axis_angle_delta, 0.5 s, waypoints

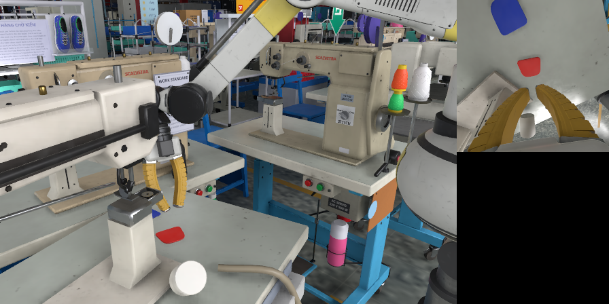R 538 400 880, -33 8 -94, -24 -97 0, 15. Camera -91 836 1308, 66 -66 -36, -71 -71 0

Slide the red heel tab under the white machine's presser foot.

position: 0.2 -0.2 -6.8; rotation: -0.01 0.03 -1.00 0.5; gripper: 1.4
